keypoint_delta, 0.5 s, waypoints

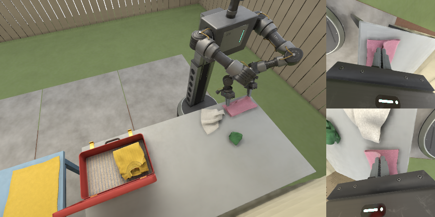R 502 1092 791, 15 88 -44, -38 46 80, 4. L 706 1092 886, 15 88 -44, 32 -47 -82, 2. Base. Camera 1146, -2 82 57, 100 3 0

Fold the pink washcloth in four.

R493526517501496496504493488 L492526519502498497505495489 B500500500
